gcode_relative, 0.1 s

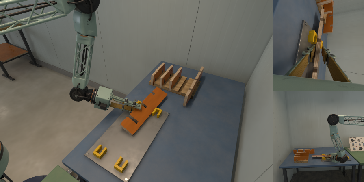R 679 -424 52, 43 -84 -33, -3 -38 92, 33. Base. Camera 86 -778 743, 67 40 -63, 50 -86 -1

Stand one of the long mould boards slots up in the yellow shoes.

G91 G1 X0.0 Y0.0 Z0.0 A0.0 B0.0 C0.0 S8.9
